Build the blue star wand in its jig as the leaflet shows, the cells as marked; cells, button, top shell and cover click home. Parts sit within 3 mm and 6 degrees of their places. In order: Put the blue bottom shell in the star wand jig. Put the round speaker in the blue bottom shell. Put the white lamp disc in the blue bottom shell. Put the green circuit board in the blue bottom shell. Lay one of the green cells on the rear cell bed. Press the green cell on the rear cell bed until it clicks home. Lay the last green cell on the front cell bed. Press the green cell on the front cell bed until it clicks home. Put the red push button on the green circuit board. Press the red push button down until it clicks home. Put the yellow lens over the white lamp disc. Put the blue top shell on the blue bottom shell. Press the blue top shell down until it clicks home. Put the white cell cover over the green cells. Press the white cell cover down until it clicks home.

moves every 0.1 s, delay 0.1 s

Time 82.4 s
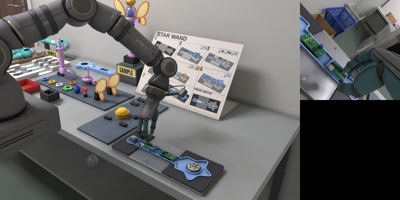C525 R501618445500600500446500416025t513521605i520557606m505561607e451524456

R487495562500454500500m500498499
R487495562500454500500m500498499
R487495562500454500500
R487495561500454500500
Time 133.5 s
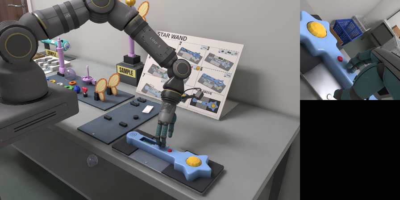C525 R515618435499600497452497412046t513510604i520569606m506569606e464525474

R500482500m500500499
R500488500
hold
hold
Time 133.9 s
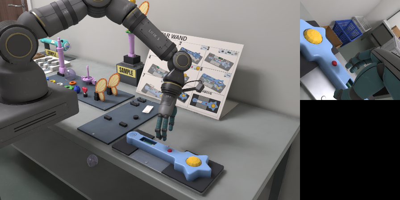C525 R515612435500600498452498412046t513510604i520568606m506569606e463521474

hold
hold
hold
R500501500
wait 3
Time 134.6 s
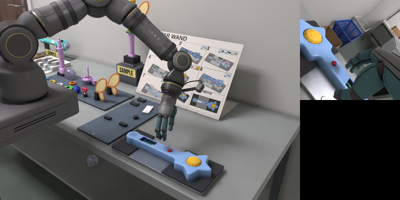C525 R515612435499600498452498412046t513510604i520568606m506569606e462521474

hold
Rt500498501i499503500m499496498
Rt500492501i497510500m498484490
Rt500485500i495516499m499473476
Rt500483499i494516498m500474465
Rt500487498i495511498m502486471
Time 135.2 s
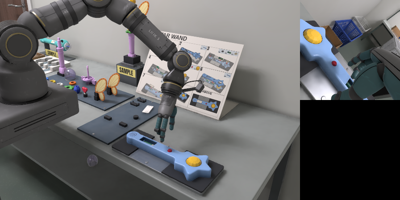C525 R515612435499600498452498412054t512496605i515584605m504541581e463521474

Rm501495482
hold
Rm500499497
R500500502500498500500t500507501i500497501
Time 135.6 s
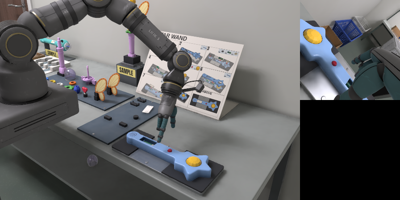C525 R515612435499600498452498412061t512489603i513589604m505537563e463521474

R497501513500491500500t500510499i500492502m500500499
R494502527501481500500t500513494i500489497
R490503543501469500500t500513487i500488491
R487504553501461500500t500510488i500488486
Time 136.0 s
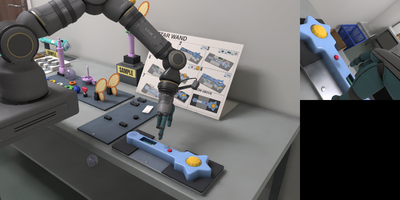C525 R513613441500600498466498406042t512503601i513578604m505537563e460519477

R485504559500456500500t501507493i500490490
R485505561501455500500t501504497i500497495
R485505562501455501500i501497499
R485505562501455501500i500498500
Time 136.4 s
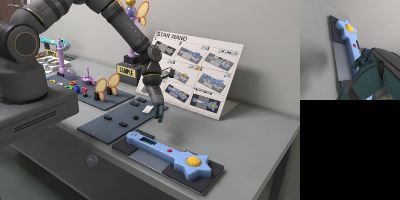C525 R509615462501600499520499402028t513511592i513568592m505537562e447513487

R485505561500455501500t500502499
R485505561501456500500t500504499i500498499
R485505560501456501500t500501500i500499500
R486505558501458501500
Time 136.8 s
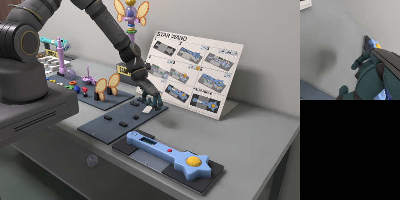C525 R503617487500600500574500433024t513514590i513565591m505537562e432510495

R489504547500465501500
R492503535500474500500
R496502519501485500500
hold
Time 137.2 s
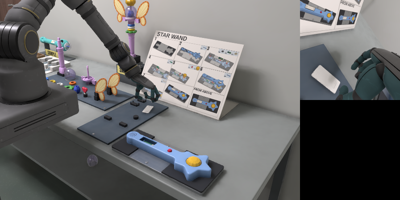C525 R499618501499600499593500463025t513514590i513565592m505537562e427510497

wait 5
R501499499
hold
hold
hold
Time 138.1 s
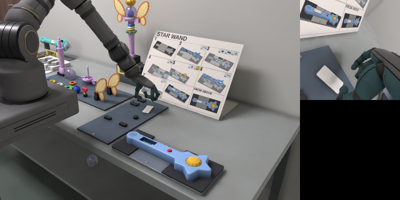C525 R499618502499600500594501465025t513514590i513565592m505537562e426510497

R502509503
R503519506
R503526506
R502526505
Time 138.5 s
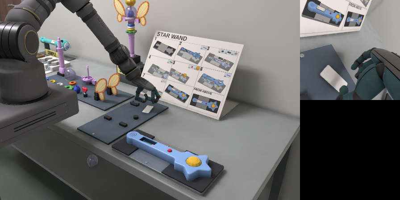C525 R500624503499600500594501465025t513514590i513565592m505537562e427515500

R501522502
R501517501
R501509500
hold
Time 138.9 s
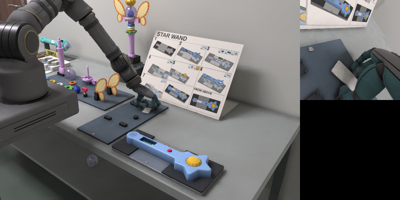C525 R500630504499600500594501465024t513514590i513565591m505537562e428521502

Ri500501500
Rt500502500i500497500
Rt501507500i501492500
Rt501511500i501489500
Rt500501500i500499500
